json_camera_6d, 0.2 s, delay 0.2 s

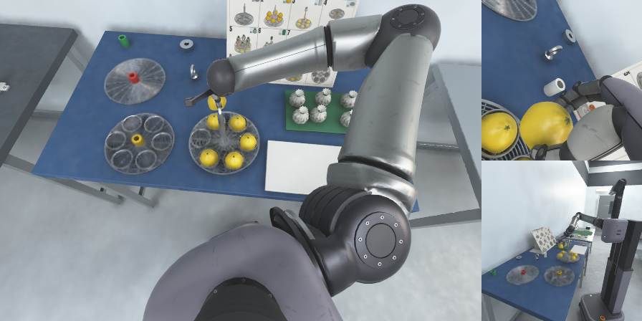R -72 -185 622, 0 39 92, -27 -89 38, 46, tips 12 9 104, 20 68 105, 6 68 105, -9 36 47. Base. Head -24 67. Camera 644, 0 -39 -92
{"arm": {"position": [-0.072, -0.185, 0.622], "rotation": [-0.963, 0.249, -0.100, -0.269, -0.887, 0.375], "gripper": 0.046, "thumb": [0.012, 0.009, 0.104], "index": [0.020, 0.068, 0.105], "middle": [0.006, 0.068, 0.105], "ring": [-0.009, 0.036, 0.047]}, "base": [0.000, 0.000, 0.000], "head": [-0.418, 1.171]}

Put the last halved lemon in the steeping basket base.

{"arm": {"position": [-0.131, -0.111, 0.640], "rotation": [-1.000, 0.019, -0.010, -0.021, -0.921, 0.388], "gripper": 0.031, "thumb": [0.014, 0.022, 0.103], "index": [0.019, 0.062, 0.105], "middle": [0.006, 0.061, 0.104], "ring": [-0.009, 0.035, 0.047]}, "base": [0.000, 0.000, 0.000], "head": [-0.417, 1.170]}
